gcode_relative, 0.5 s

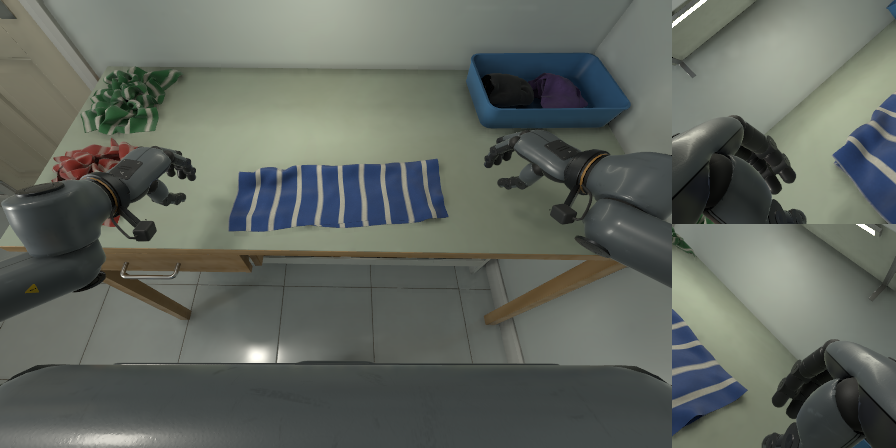R 500 -311 912, 31 13 -94, 87 36 34, 25, tips 17 26 124, 25 68 125, 6 67 124, -14 68 121. L 470 288 907, 32 -7 -94, -92 19 -33, 25, tips 17 -26 124, 25 -68 125, 6 -68 125, -14 -68 121. Base. Head 0 60. Camera 128 0 1370, 49 0 -87, 0 -100 0

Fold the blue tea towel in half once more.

T1 G91 G1 X-0.4 Y0.0 Z-0.1 A0.0 B0.0 C0.0 S25.3
T2 G91 G1 X-0.3 Y0.0 Z0.1
M100 (base) -1.3 0.0 0.0
